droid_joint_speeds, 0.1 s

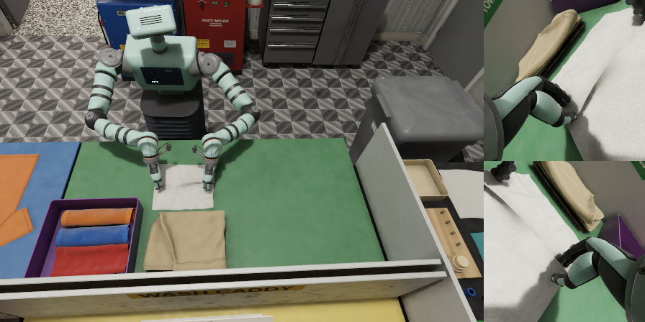R joints 82 25 -59 80 71 -94 87, 612 19 821, -9 0 -100, 98 16 -9, 24, tips 13 21 104, 18 58 105, 3 58 105. L joints 58 53 -36 96 73 -89 66, 619 230 818, -5 0 -100, -99 9 5, 20, tips 12 -23 104, 18 -56 105, 3 -56 105. Torso joints 160. Base. Camera 1296 312 1953, -58 5 -81, 2 100 5

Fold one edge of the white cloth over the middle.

[-0.06, 0.05, -0.05, 0.16, -0.37, 0.11, 0.10, 0.61, 0.000, -0.013, 0.000, 0.000, 0.014, 0.000, 0.000, 0.018, 0.000, -0.11, 0.00, 0.04, 0.11, -0.43, 0.27, -0.01, 0.66, 0.000, 0.011, 0.000, 0.000, -0.011, 0.000, 0.000, -0.011, 0.000, 0.000, 0.000, 0.000, 0.00]
